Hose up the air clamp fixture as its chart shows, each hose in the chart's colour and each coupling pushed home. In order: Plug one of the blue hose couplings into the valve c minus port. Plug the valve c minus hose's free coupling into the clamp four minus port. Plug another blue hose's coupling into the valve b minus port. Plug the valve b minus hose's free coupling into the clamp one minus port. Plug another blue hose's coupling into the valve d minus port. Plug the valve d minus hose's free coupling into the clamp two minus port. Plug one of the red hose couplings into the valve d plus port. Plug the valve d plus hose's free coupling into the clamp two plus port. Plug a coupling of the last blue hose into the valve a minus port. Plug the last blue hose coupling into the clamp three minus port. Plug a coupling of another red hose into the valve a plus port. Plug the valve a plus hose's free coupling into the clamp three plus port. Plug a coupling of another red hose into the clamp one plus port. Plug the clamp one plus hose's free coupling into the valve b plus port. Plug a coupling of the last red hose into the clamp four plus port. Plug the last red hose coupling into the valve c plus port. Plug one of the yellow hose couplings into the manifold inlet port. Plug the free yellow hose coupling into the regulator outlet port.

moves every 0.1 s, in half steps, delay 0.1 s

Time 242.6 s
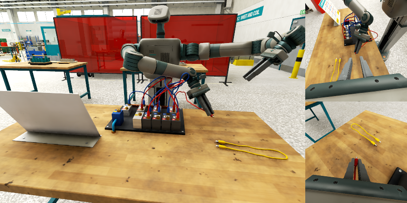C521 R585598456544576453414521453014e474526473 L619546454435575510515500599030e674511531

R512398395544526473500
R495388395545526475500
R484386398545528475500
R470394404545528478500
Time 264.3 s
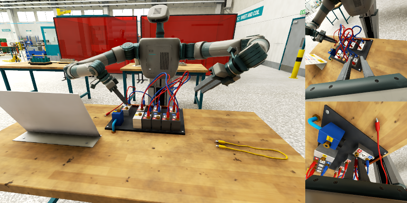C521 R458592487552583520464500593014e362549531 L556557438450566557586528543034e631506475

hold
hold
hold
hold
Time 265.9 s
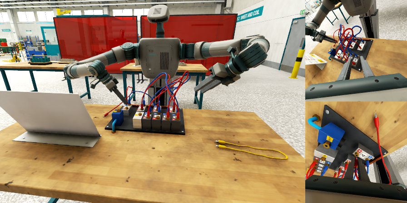C521 R458592487552583520464500593014e362549531 L556557438450566557586528543034e630506475

hold
hold
R501504501
R499508501500500503500
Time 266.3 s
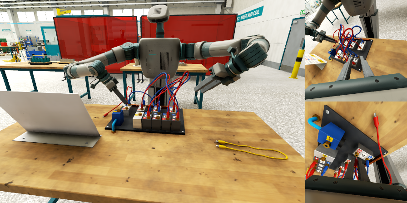C521 R458592487552583520464500593014e362549531 L556557438450566557586528543034e631506475

R499514501
R500516503499500504500
R500516503
R500514503
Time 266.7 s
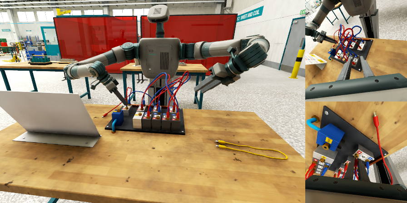C521 R458594487550584520464500593014e362550531 L556557438450566557586528543034e631506475

hold
R500504503
hold
hold
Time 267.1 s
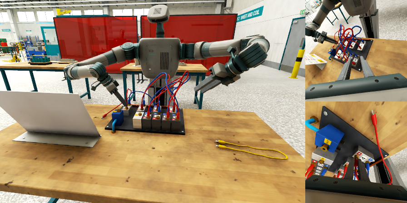C521 R458596487550584519464500593014e362551531 L556557438450566557586528543034e631506475

hold
hold
hold
R500506503
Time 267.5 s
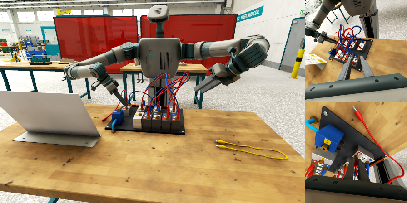C521 R458596487550584519464500593014e362551531 L556557438450566557586528543034e630506475

R500512503
R500518503
R500524503
R500524503
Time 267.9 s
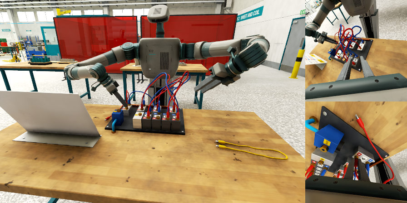C521 R458597487550584519464500593014e362551531 L556557438450566557586528543034e630506475

R500526503
R500524503
hold
hold
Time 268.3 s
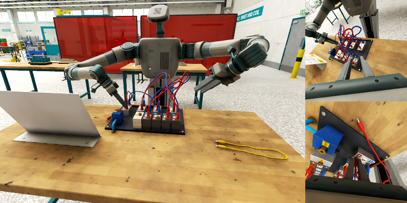C521 R458598487551584519464500593014e362552532 L556557438450566557586528543034e630506475

hold
hold
hold
R500508503
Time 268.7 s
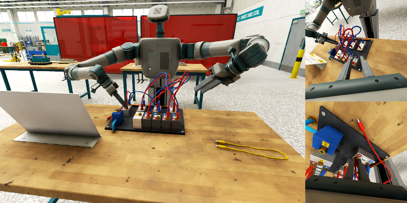C521 R458598487551584520464500593014e362552532 L556557438450566557586528543034e630506475

R500498503499500504510
R500496503499500504509
hold
hold
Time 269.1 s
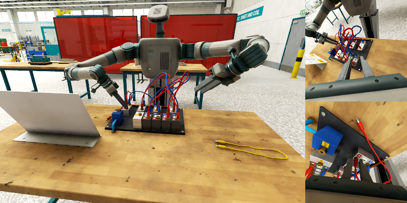C521 R458599487550584520464500593023e362552531 L556557438450566557586528543034e630507475

R500494503
R492482500
R480464494
R466440488497498500500
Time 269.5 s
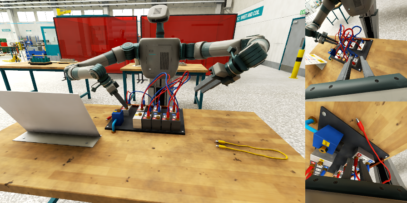C521 R458597487550585519464500593023e362551531 L556557438450566557586528543034e631506475

R455422483494494503500
R446420480484486513500
R441434477474476522500
R435476474466464534500
